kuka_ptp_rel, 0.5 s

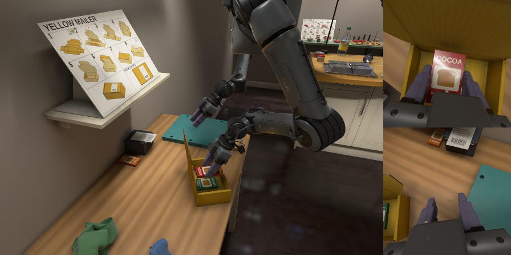R joints -16 42 -73 120 51 -36 11, 225 -114 991, 63 21 -75, 33 -94 2, 40. L joints -34 25 -58 109 66 -37 14, 152 162 930, 49 15 -86, 24 -97 -4, 56. Torso joints 765. Base. Camera 147 919 1569, 8 -86 -51, -100 -9 0

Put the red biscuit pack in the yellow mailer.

L: PTP_REL {A1 4.15, A2 -4.20, A3 1.13, A4 -14.46, A5 -10.14, A6 2.92, A7 12.54}
L: GRIP(54.5)
